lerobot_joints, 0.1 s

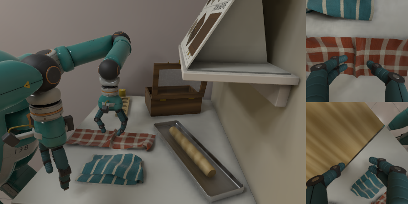R joints 111 82 -63 132 107 -93 -61, 379 -196 934, 1 0 -100, -76 66 0, 56, tips 0 -37 145, 12 36 147, -12 35 146. L joints 122 70 -88 131 99 -76 89, 381 136 865, -2 -1 -100, -100 -6 2, 45, tips 0 32 145, 12 -30 146, -12 -30 146. Torso joints 380. Base. Camera 648 -545 1269, -15 92 -37, 99 17 2
{"right_j1.pos": 110.5, "right_j2.pos": 81.5, "right_j3.pos": -63.1, "right_j4.pos": 132.4, "right_j5.pos": 106.7, "right_j6.pos": -92.5, "right_j7.pos": -61.1, "right_grip.pos": 44, "right_thumb_x.pos": 0.0, "right_thumb_y.pos": -37.1, "right_thumb_z.pos": 145.3, "right_index_x.pos": 11.5, "right_index_y.pos": 36.1, "right_index_z.pos": 146.7, "right_middle_x.pos": -11.5, "right_middle_y.pos": 35.5, "right_middle_z.pos": 146.5, "left_j1.pos": 121.5, "left_j2.pos": 69.9, "left_j3.pos": -88.0, "left_j4.pos": 131.1, "left_j5.pos": 98.9, "left_j6.pos": -76.5, "left_j7.pos": 89.3, "left_grip.pos": 36, "left_thumb_x.pos": 0.0, "left_thumb_y.pos": 31.6, "left_thumb_z.pos": 145.5, "left_index_x.pos": 11.5, "left_index_y.pos": -30.3, "left_index_z.pos": 146.3, "left_middle_x.pos": -11.5, "left_middle_y.pos": -30.5, "left_middle_z.pos": 146.4, "t1.pos": 379.7, "forward.pos": 0.0, "left.pos": 0.0, "turn_left.pos": 0.0}

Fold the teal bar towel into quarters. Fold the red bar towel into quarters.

{"right_j1.pos": 110.5, "right_j2.pos": 81.5, "right_j3.pos": -63.1, "right_j4.pos": 132.4, "right_j5.pos": 106.7, "right_j6.pos": -92.5, "right_j7.pos": -61.1, "right_grip.pos": 45, "right_thumb_x.pos": 0.0, "right_thumb_y.pos": -37.2, "right_thumb_z.pos": 145.3, "right_index_x.pos": 11.5, "right_index_y.pos": 36.7, "right_index_z.pos": 146.5, "right_middle_x.pos": -11.5, "right_middle_y.pos": 36.3, "right_middle_z.pos": 146.4, "left_j1.pos": 118.9, "left_j2.pos": 68.7, "left_j3.pos": -89.3, "left_j4.pos": 131.0, "left_j5.pos": 95.2, "left_j6.pos": -74.9, "left_j7.pos": 90.3, "left_grip.pos": 29, "left_thumb_x.pos": 0.0, "left_thumb_y.pos": 26.7, "left_thumb_z.pos": 145.4, "left_index_x.pos": 11.5, "left_index_y.pos": -25.4, "left_index_z.pos": 146.3, "left_middle_x.pos": -11.5, "left_middle_y.pos": -25.6, "left_middle_z.pos": 146.4, "t1.pos": 379.7, "forward.pos": -0.1, "left.pos": 0.1, "turn_left.pos": 0.0}
